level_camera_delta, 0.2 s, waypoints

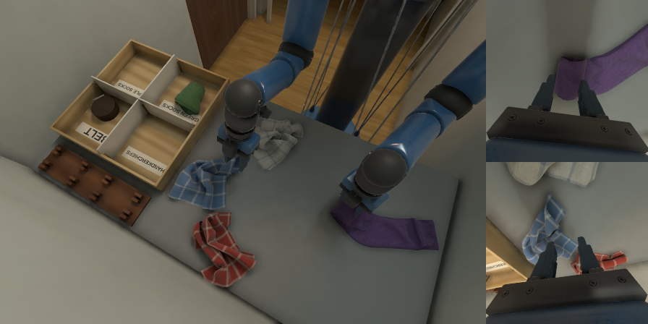R -46 615 252, -13 97 -20, 82 -1 -57, 39. L 272 675 147, 8 99 -9, 60 -12 -79, 42. Base. Camera 731, -4 93 37, 100 4 0

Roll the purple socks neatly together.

L499510502499500499500 B500500500
